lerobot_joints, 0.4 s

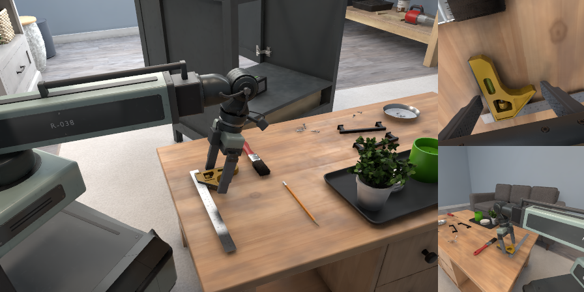R joints 47 39 -2 -108 -4, 359 -352 445, -22 20 -96, -69 -72 1, 100. Torso joints 171. Camera -276 -731 994, 74 42 -52, 47 -88 -5
{"j1.pos": 47.3, "j2.pos": 38.9, "j3.pos": -1.9, "j4.pos": -108.4, "j5.pos": -3.6, "grip.pos": 90, "t1.pos": 170.9}

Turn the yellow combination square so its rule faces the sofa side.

{"j1.pos": 47.3, "j2.pos": 39.1, "j3.pos": -1.9, "j4.pos": -108.4, "j5.pos": -3.7, "grip.pos": 90, "t1.pos": 177.1}
